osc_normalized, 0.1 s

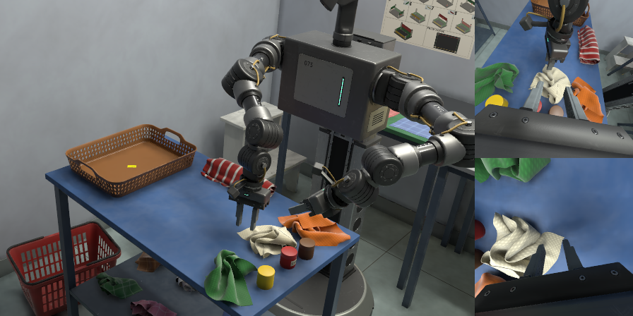R 573 88 41, 8 2 -100, 31 -95 0, 35. L 551 250 168, 0 -77 -64, -100 1 0, 40. Base. Camera 1591 918 947, -67 -58 -47, -68 73 7

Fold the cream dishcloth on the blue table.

[0.000, 0.000, 0.000, 0.000, 0.000, 0.000, 0.27, 0.000, 0.000, 0.000, 0.000, 0.000, 0.000, 0.27, 0.000, 0.000, 0.000]
